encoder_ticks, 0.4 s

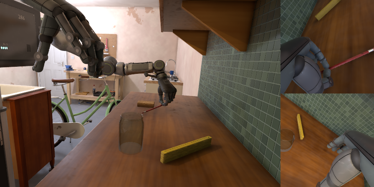R joints 40 45 123 47 -115 35, 609 -364 284, 0 0 -100, 100 0 0, 114, tips 18 -13 147, 25 124 148, 5 125 149, -15 125 145, -33 123 122. L joints 56 20 41 51 -78 -61, 835 255 42, 0 0 -100, -51 86 0, 0, tips 20 -45 128, 22 -64 130, 8 -53 77, -12 -49 69, -26 -48 62. Torso joints 868. Camera 811 -698 310, -12 97 -21, 99 13 5
2499,2558,3451,2582,736,2441,114,18,-13,147,25,124,148,5,125,149,-15,125,145,-33,123,122,2680,2279,2512,2627,1164,1352,0,20,-45,128,22,-64,130,8,-53,77,-12,-49,69,-26,-48,62,868

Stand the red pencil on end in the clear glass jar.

2499,2558,3451,2582,736,2441,114,18,-13,147,25,124,148,5,125,149,-15,125,145,-33,123,122,2673,2281,2536,2637,1157,1354,0,21,-48,127,23,-60,128,8,-53,77,-13,-49,68,-25,-48,62,868
